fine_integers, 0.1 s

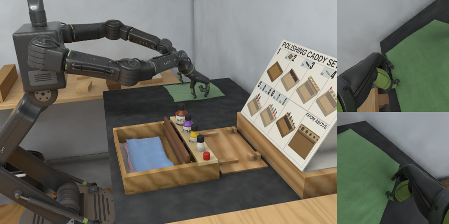R 698 -70 18, 1 6 -100, 100 1 1, 24, tips 15 20 124, 15 74 125, 6 44 74, -10 40 66, -21 39 59. L 696 150 21, 2 -5 -100, -100 -3 -2, 23, tips 15 -20 124, 15 -74 125, 6 -44 74, -10 -40 66, -21 -39 60. Base. Camera 222 -1564 591, 19 90 -39, 97 -23 -5
69802,-7038,1780,-21854,-22063,-671,2380,1500,1997,12441,1538,7365,12515,640,4390,7413,-993,4046,6576,-2108,3929,5924,69589,15044,2101,22335,-21719,821,2339,1468,-2017,12444,1511,-7353,12528,627,-4360,7394,-968,-4002,6621,-2102,-3870,5962,0,0,0

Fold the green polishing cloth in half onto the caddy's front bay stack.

69916,-7040,1524,-21856,-22058,-673,2393,1511,1981,12443,1536,7370,12513,628,4413,7346,-997,4047,6528,-2170,3902,5933,69592,15061,1811,22337,-21718,819,2353,1480,-2000,12446,1502,-7358,12525,621,-4358,7402,-972,-4010,6627,-2077,-3860,5955,-9,-10,2
